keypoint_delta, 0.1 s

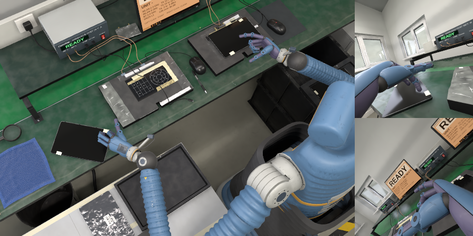R 365 1433 998, -97 -4 -23, -23 3 97, 85, tips 15 -27 139, 15 111 142, 6 34 81, -9 31 71. L -226 1622 649, -40 68 61, 82 56 -8, 0, tips 85 -62 121, 20 -38 134, 6 -80 142, -10 -81 138. Camera 1678, 4 91 41, 100 -4 0

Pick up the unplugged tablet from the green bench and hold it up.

R500500500502500495500500504t500500500i500500500m500500500r500500501 L505521522485510478487508480t500500500i500500500m500500500r500500500
